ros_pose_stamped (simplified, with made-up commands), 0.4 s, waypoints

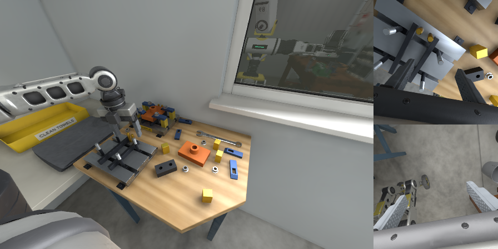R 269 -419 206, 0 0 -100, -7 -100 0, 110. L 347 397 132, 2 -6 -100, 35 -93 6, 77. Base. Camera 118 37 456, 71 34 -61, 43 -90 0
right_pose: {position: {x: 0.2691, y: -0.4191, z: 0.2056}, orientation: {x: -0.999, y: 0.037, z: -0.002, w: 0.001}}
right_gripper: {position: 0.1100}
left_pose: {position: {x: 0.3466, y: 0.3973, z: 0.1320}, orientation: {x: 0.983, y: 0.180, z: 0.005, w: 0.029}}
left_gripper: {position: 0.0767}
base: {forward: 0.0000, left: 0.0000, turn_left: 0.000}

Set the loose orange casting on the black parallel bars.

right_pose: {position: {x: 0.2692, y: -0.4191, z: 0.2056}, orientation: {x: -0.999, y: 0.037, z: -0.002, w: 0.001}}
left_pose: {position: {x: 0.3921, y: 0.3044, z: 0.1305}, orientation: {x: 0.920, y: 0.392, z: 0.007, w: 0.018}}
left_gripper: {position: 0.0965}
base: {forward: -0.0002, left: 0.0000, turn_left: 0.000}
